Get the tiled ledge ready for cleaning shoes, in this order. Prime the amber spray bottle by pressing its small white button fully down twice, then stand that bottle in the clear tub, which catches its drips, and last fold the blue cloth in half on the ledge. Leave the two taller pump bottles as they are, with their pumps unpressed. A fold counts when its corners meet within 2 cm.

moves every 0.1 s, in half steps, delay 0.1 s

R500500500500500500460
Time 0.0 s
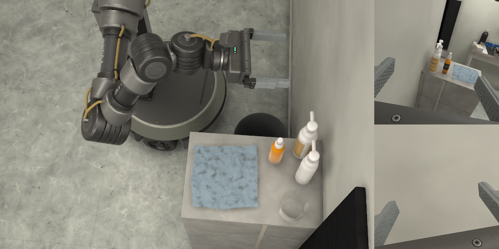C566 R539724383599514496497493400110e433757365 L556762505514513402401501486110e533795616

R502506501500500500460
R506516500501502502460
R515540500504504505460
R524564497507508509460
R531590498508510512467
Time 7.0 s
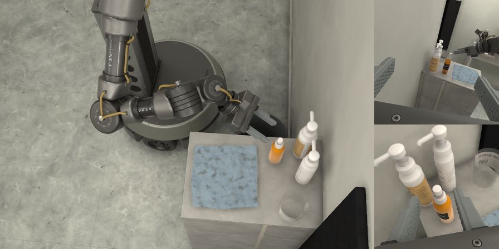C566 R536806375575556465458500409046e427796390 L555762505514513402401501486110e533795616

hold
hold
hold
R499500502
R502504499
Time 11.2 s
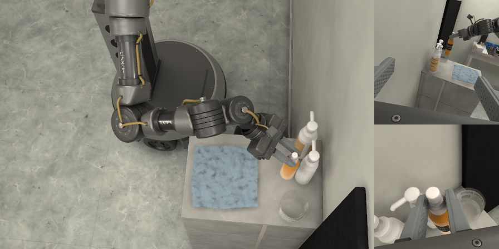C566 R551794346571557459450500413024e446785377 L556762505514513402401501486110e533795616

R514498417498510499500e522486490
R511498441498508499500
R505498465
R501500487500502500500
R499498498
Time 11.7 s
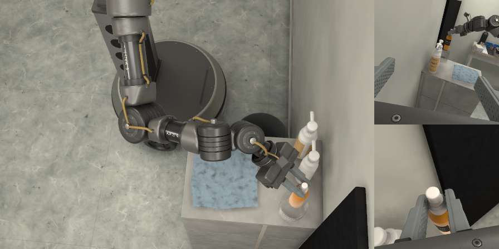C566 R554794328568557454444500417024e451783376 L556762505514513402401501486110e533795616

hold
hold
R500512500
R500528500
R500556500
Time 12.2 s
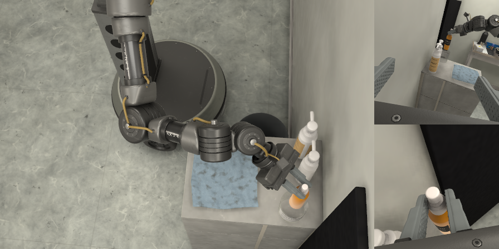C566 R554794328568557454444500417024e451782376 L556762505514513402401501486110e533795616

R501576502
R499588502e485540529
R499586502e488538530
R498570501e492528525
R500550500e496516516
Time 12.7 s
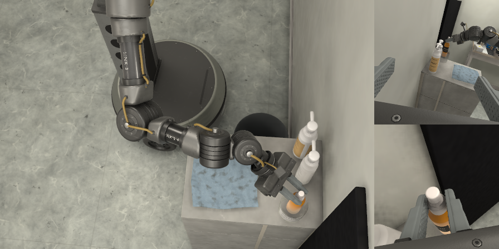C566 R554811328568557454444500417024e448790381 L556762505514513402401501486110e533795616

R498532501e498512509
R499524502500500500524
R500514500
R500506500
hold
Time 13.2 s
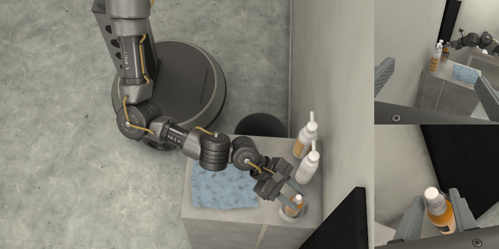C566 R554820328568557454444500417042e447793383 L556762505514513402401501486110e533795616

R499498502
R491494507
R479486514
R461478523
R444474530500498500493
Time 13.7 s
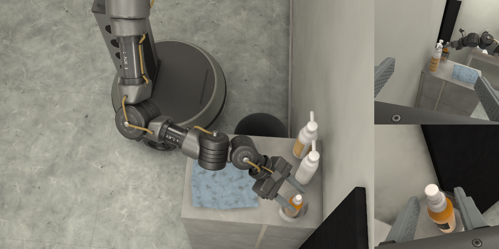C566 R553819329568557454444500417048e445793383 L556762505514513402401501486110e533795616

R423488528501494502500e421494505
R404506520501490502500e406490512
R391526511501486504496e397488518
R386534507501486504500e394484523
R385538505503484503500e402486527
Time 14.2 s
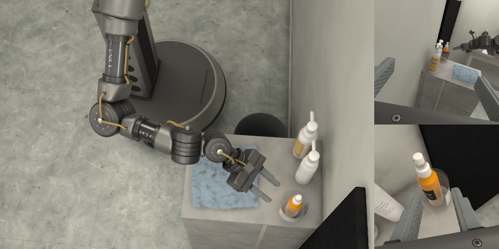C566 R534818335570558457448500414040e426791385 L556762505514513402401501486110e532795616

R385540503503484503500
R387538502501484504500
R385538503501486504500
R385540505501486504500
R385540505503486503500
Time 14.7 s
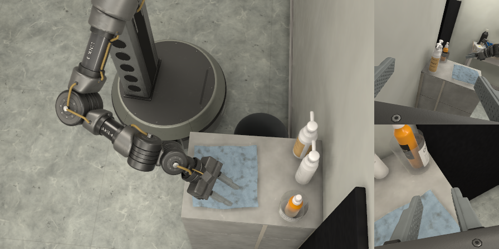C566 R507827335573560467460499409040e404786392 L556762505514513402401501486110e533795616

R387538504501484504500e440476529
R385538503501484504500e445474528
R393536503501486504500
R402534504503488503500
R428526503502490501500
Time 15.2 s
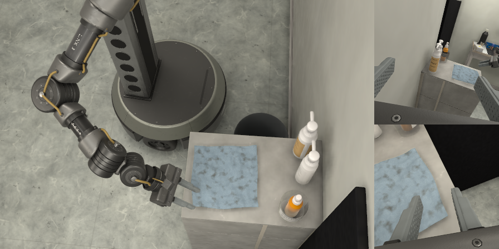C566 R480836336575563477471499404040e389780399 L556762505514513402401501486110e533795616

R453516503501494502500
R479508500
hold
R500500500
hold
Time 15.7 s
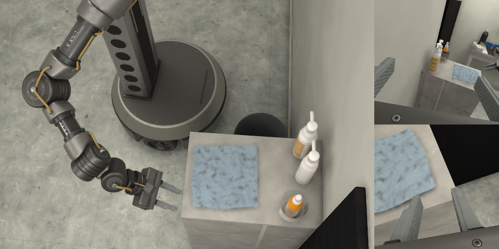C566 R469840336575564481476500403040e385777400 L556762505514513402401501486110e533795616

hold
R509502502500500500485
R519506503
R539512506
R554518506
R560524508
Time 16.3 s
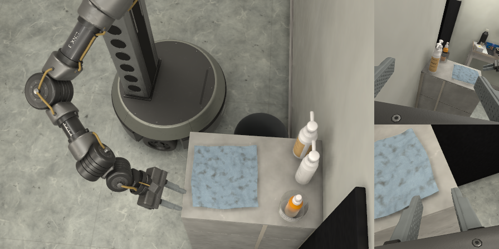C566 R474841337575564481476500403040e387778399 L555762505514513402401501486110e533795616

R554528508501500502500
R533532505
R516534504e521524500
R502530501e514520505
R501524502
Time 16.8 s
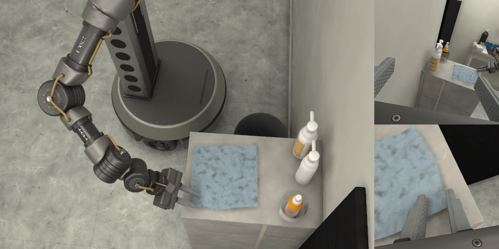C566 R483848338574564481476500403025e394784397 L556762505514513402401501486110e533795616

R500514500
R500510500500500500490
R500508500
R498508501501500502490
R498508501501500502492
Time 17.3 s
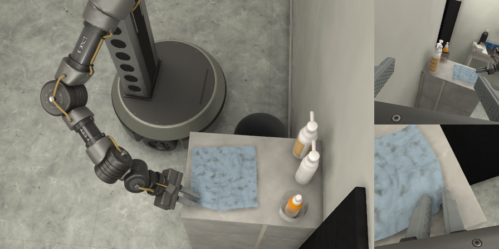C566 R483850338575564481476500403016e395786398 L555762505514513402401501486110e533795616

R498510501501500502492
R498508501501500502495
hold
R498506501
R498502501
R501494502
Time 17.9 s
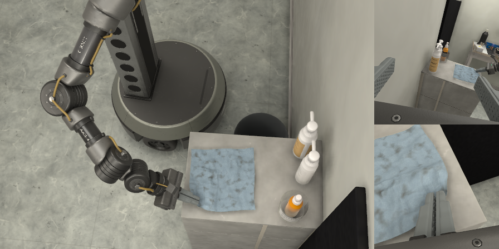C566 R483850338575564481476499403002e395786398 L556762505514513402401501486110e533795616

R505480505
R514454515
R523436525500498500500
R535430542
R542438555500496500500e491494505
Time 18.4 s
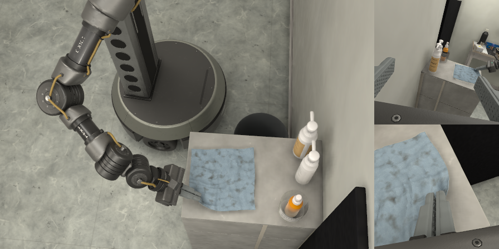C566 R485843341574565481476500403002e392783398 L556762505514513402401501486110e533795616

R546456570502492499500e496504509
R543474579502486499500e499508511
R529492590499480498500
R510506597499474498500
R488516599500472500500
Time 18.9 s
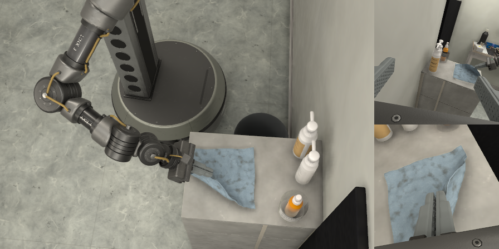C566 R494834357575564487484500401002e391783400 L556762505514513402401501486110e532795616

R472520595500470500500
R462524589500472500500
R464524579502476499500
R471522562502482499500
R482514540
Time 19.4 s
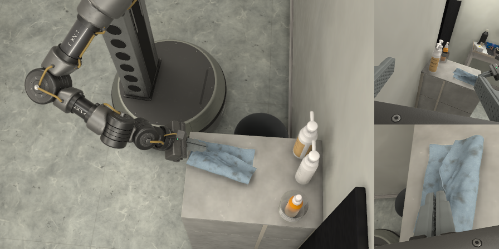C566 R489838379576564504506500400002e383782407 L556762505514513402401501486110e532795616

R491508519500494500500
hold
R500500500
hold
hold
